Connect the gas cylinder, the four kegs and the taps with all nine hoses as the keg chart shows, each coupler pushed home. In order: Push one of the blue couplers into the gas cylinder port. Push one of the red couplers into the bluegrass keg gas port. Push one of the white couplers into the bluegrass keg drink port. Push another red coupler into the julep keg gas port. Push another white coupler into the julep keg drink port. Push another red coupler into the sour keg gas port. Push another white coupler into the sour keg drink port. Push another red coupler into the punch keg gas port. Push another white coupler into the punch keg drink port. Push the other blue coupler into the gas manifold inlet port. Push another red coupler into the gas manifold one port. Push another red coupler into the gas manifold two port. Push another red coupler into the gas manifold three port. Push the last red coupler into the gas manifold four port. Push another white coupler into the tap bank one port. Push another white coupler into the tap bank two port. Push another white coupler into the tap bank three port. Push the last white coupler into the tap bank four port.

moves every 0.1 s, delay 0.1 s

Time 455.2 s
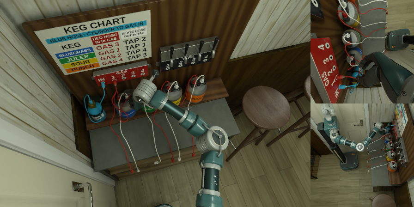C565 R469726367428550547547586480027t515526624i524568625m506568625r490541566l478539559e554704303

R500506498
hold
hold
hold
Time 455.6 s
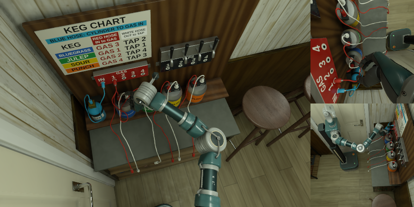C565 R469728367428550548546586480027t515526624i524568625m506568625r490541566l478539559e554706303

hold
R507503487495502501500t500498500i500502500m500502500
R515507473490504502500
R523510463487506504500t500498500
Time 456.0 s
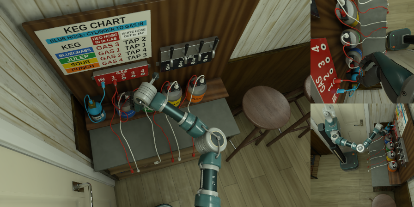C565 R472730362428552546545585473029t515525624i524569625m506569625r490541566l478539559e557708302

R526511458485507504500
R528513456483508504500
R527514457482508505500
R527515458482509505500
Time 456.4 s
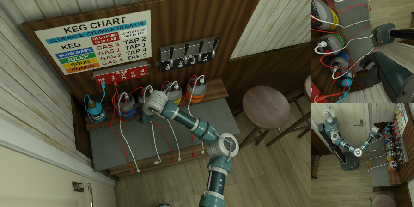C565 R483736345429557542535580450031t515524624i524569625m506570625r490541566l478539559e571712296

R527516458482509505500
R527516459482509505500
R526517460482509505500
R526517461483509505500
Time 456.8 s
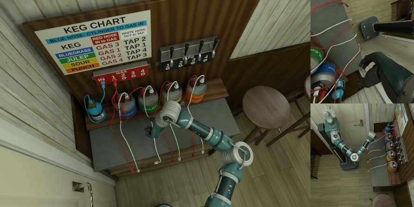C565 R493742330430561538523569431031t515524624i524569625m506570625r490541566l478539559e586716287

R526519461483510505500
R526520463484510506500
R526521464484510506500
R526522465484511505500
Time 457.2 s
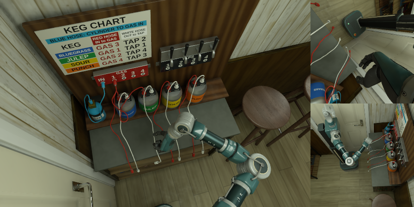C565 R505751313430563533504550414031t515524624i524569625m506570625r490541566l478539559e601715274

R525523467484512505500
R525526469485512505500
R525528471486512505500
R524530473487513505500
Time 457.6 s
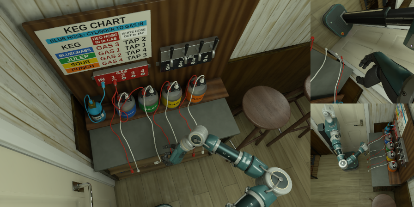C565 R515762300431565531486530406031t515524624i524569625m506570625r490541566l478539559e612707260

R523532475487514504500
R522535479488515504500
R521538484489516503500
R519541490491517502500
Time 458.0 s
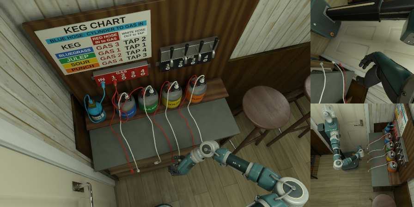C565 R524774292433566534467515407031t515524624i524569625m506570625r490541566l478539559e615699252

R517544495492518502500
R514546499493518501500
R513547502494519501500
R510548504494519500500
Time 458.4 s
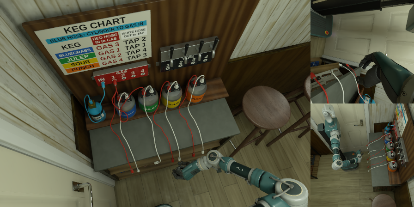C565 R531792291441569542444503417031t515524624i524569625m506570625r490541566l478539559e615703253

R509549506494519500500
R506550508494518500500
R504551511495518501500
R500551514495517501500e486539508
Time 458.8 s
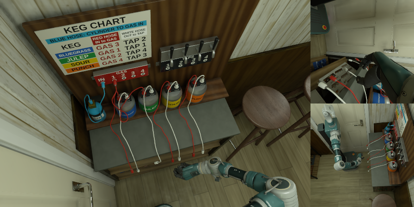C565 R535813295453572550424496435031t515524624i524569625m506570625r490541566l478539559e612716256

R496548516495515500500
R492538517497511500500
R491527514498508500500
R494513508
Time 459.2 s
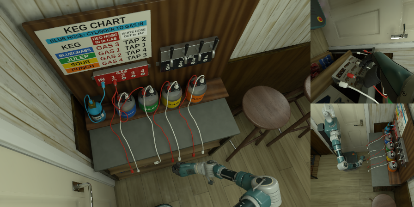C565 R533832303462575554413491452031t515524624i524569625m506570625r490541566l478539559e606730259

R497504502
hold
hold
hold
hold
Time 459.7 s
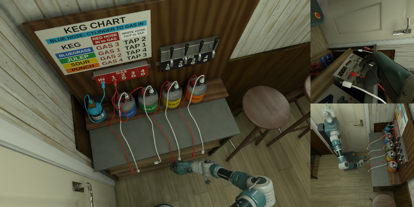C565 R533834304463575555412491453031t515524624i524569625m506570625r490541566l478539559e605732259

R500499500
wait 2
R500500499
hold
R499501500
R496506504499500499500
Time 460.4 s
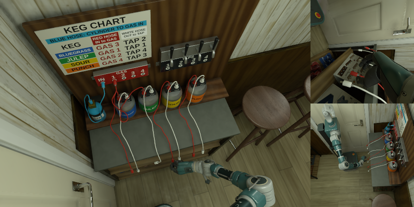C565 R533834304463575555412491453031t515524624i524569625m506570625r490541566l478539559e605732259

R492511508498500497500
R489515510498499497500
R490516510498499497500
R492515509
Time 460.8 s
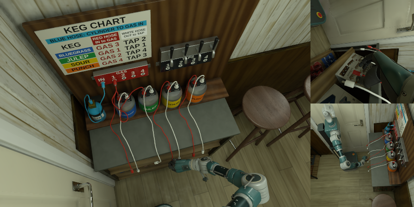C565 R529841309465578552412493452031t515524624i524569625m506570625r490541566l478539559e600736263

R494511508
R497507504
hold
hold
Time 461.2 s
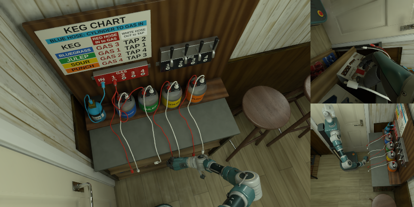C565 R528843310466578552412493452031t515524624i524569625m506570625r490541566l478539559e597740265

hold
hold
R499499498t500501500m500499500
Rt500505500i500496500m500495500
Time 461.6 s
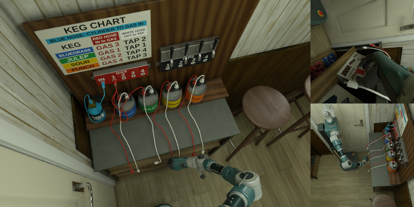C565 R528843310466578552412493452030t515524624i524569625m506569625r490541566l478539559e597739265

R498500498
Rt500505500i500496500m500495500
Rt500504500i500495500m500495500
R500499499t500504500m500495500
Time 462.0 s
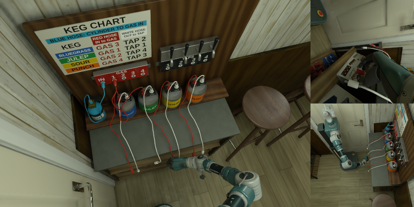C565 R528843310466578552412493452019t515530624i524565625m506563625r490541566l478539559e597740264

Rt500504500i500495500m500495500
Rt500504500i500495500m500495500
Rt500502500i500495500m500494500
Rt500502499i499499499m500499499
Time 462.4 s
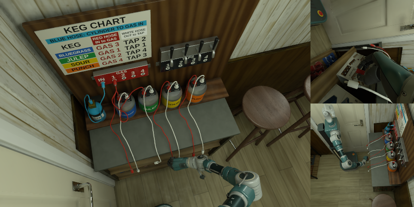C565 R528843310466578552412493452012t515531625i524559626m506558626r490541566l478539559e597740264

Rt500508498i499498499m500498498r500500499l501500499
Rt501514496i499497498m500496497r500500497l501500497
Rt501514495i499495498m500494497
Rt501513496i499493498m500493497r500500497
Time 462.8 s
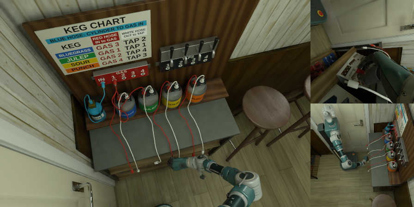C565 R528843310466578552412493452011t515534624i524560625m507559625r490541563l479539557e597740264

Rm499493497r500500497l500500498
Rl500500498
Rr500500497l501501498
Ri499494498r500500497l501501498
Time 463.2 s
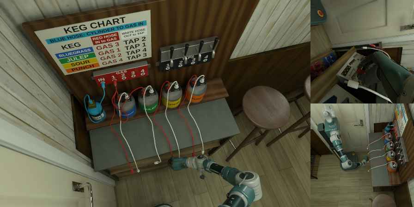C565 R528843310466578552412493452010t515534624i524560625m506558625r491540560l479540554e597740264

R499495498t501516494i499492497m500492496l500501498
R499485498t501518494m500491496r499501498l500500498
R500472497i498491497r499501498l500500498
R501460497l500501498
R500452497
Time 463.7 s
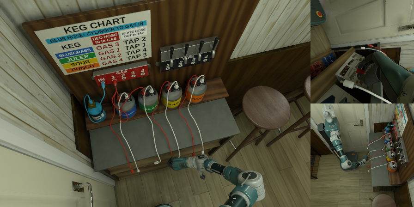C565 R528833309466578552412493452010t515534624i524560625m506558625r490541557l479541552e602732264

R499449497501499500500r500501499
R498449496504497500500
R495449496509494501500
R492451496513492501500
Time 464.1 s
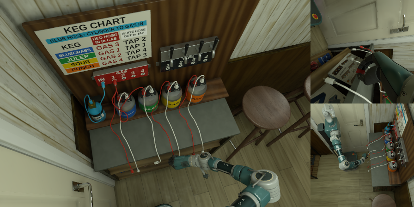C565 R527812308464575555414496449010t515534624i523560625m506558625r490542556l478542551e609717261

R490454496516491502500
R490457497517491502500
R490461497517490501500
R490463497517490501500
